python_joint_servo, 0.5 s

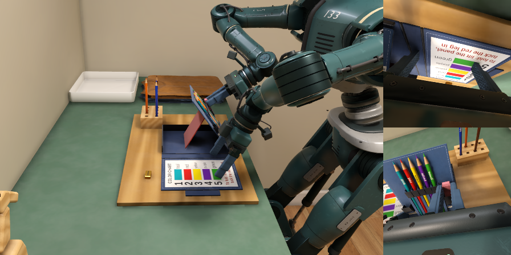R joints 87 24 -116 135 -161 100 118, 405 -74 131, 82 -1 -57, -1 -100 0, 16. L joints 88 37 -123 126 36 -69 107, 403 135 31, 49 0 -87, 0 100 0, 109. Torso joints 375. Base. Camera 546 1025 545, -7 -91 -42, -100 6 3
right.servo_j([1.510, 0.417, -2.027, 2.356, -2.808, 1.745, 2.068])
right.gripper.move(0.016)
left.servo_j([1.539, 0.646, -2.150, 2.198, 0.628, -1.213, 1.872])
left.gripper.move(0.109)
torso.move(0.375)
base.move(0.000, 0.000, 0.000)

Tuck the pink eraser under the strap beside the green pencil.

right.servo_j([1.511, 0.418, -2.026, 2.354, -2.808, 1.743, 2.066])
right.gripper.move(0.031)
left.servo_j([1.530, 0.645, -2.156, 2.185, 0.631, -1.200, 1.867])
left.gripper.move(0.110)
